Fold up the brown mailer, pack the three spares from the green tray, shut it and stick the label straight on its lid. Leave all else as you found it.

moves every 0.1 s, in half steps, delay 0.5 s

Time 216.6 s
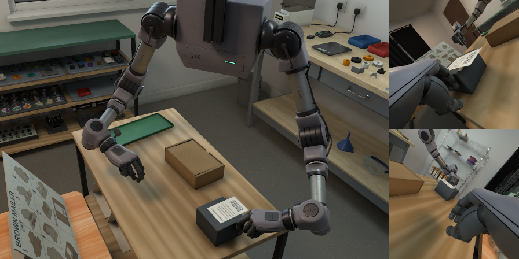C533 R456722508535592481574460446015t515532624i522562625m505562625r489540566l473538560e439679603 L550732457458590508589543484025t515474625i522436624m505432625r489460566l473462560e608680519

L522480548496472517500i499514500
L504484550497470521500i499514499
L503482552495468521500
L505482552495468521500
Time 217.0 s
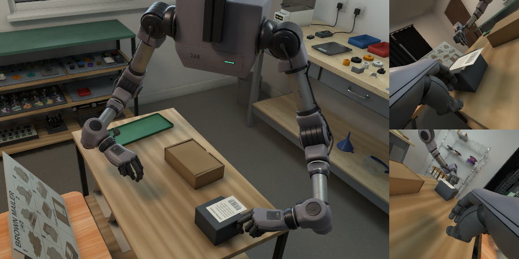C533 R455722508535592480574460446015t515532624i522562625m505562625r489540566l473538560e438679603 L554729457456590506589545487036t515474624i524416626m505432625r489460566l473462560e616677523

L505482552496468519500
L503482552497468521500
L501486554497468521500
L497492555496466519500
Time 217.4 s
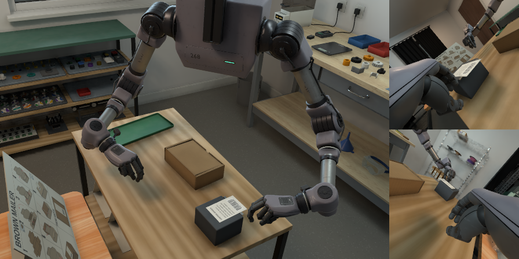C533 R455722508535592481574460446015t515532624i522562625m505562625r489540566l473538560e439679603 L558724466445583493583555504029t515474624i523430626m505432625r489460566l473462560e626673541

L491500556496468517500
L485506558496468517500
L483508553498470514500
L488506530499482508500
